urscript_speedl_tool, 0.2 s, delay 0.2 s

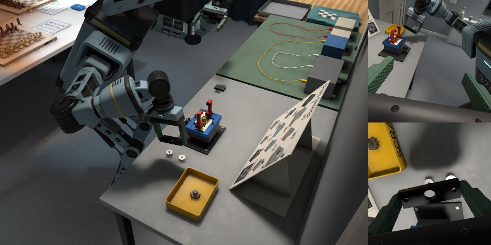R -39 760 787, 18 97 -16, -84 24 48, 92. L 102 608 1364, -44 21 -88, -90 -4 44, 110. Base. Camera 870, 0 66 75, 100 0 0

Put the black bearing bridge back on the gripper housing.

speedl(in_tool([-0.184, -0.076, -0.138, -0.26, -0.08, -0.02]), a=5) # right
rq_move(70) # right
speedl(in_tool([0.000, 0.000, 0.000, 0.00, 0.00, 0.00]), a=5) # left
rq_move(0) # left
set_base([0.000, 0.000, 0.00])
